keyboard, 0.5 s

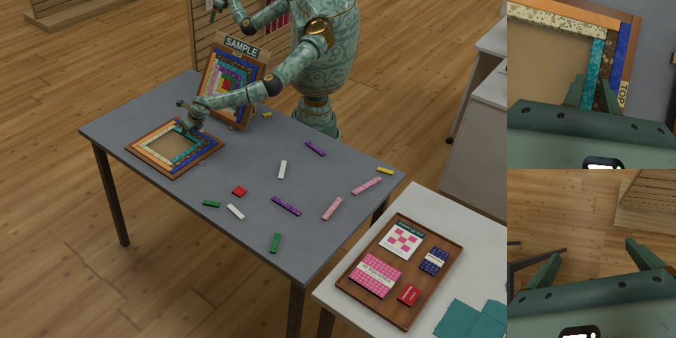R -205 1159 2556, -34 93 16, 36 -3 93, 110. L -284 1275 1655, -38 87 32, 65 0 76, 29. Base. Camera 1313, 0 67 74, 100 0 0

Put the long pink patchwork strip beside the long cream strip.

L> d90 r33 s40 k1 e9 l1 z9
